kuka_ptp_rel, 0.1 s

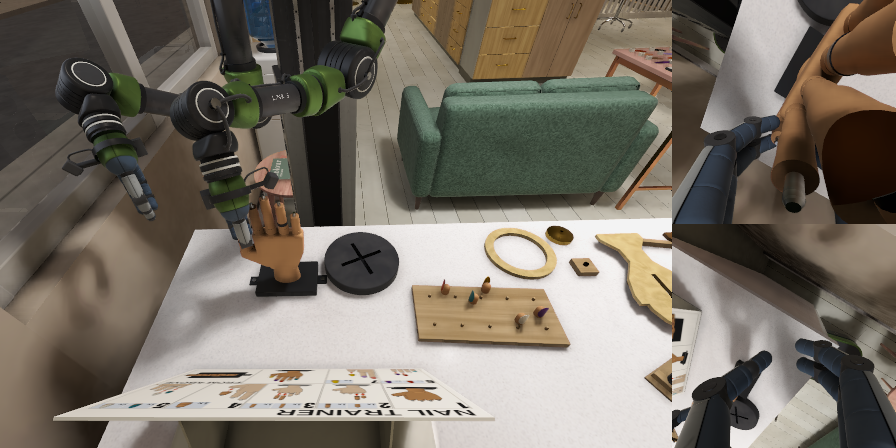R joints 59 -6 126 51 -99 120, 350 -448 175, 20 7 -98, -92 -33 -21, 25, tips 0 -22 146, 12 21 147, -12 21 147. L joints -56 38 64 -30 -87 -116, 458 -271 147, -12 -3 -99, 98 18 -12, 7, tips 0 11 142, 12 -13 146, -12 -13 146. Torso joints 787. Camera 920 -195 584, -70 16 -69, 26 97 -3

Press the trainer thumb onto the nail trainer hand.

R: PTP_REL {A1 0.09, A2 -0.15, A3 0.27, A4 0.07, A5 -0.09, A6 0.01}
R: GRIP(25.7)
L: PTP_REL {A1 -0.04, A2 -0.23, A3 0.53, A4 -0.03, A5 -0.22, A6 -0.09}
L: GRIP(0.0)
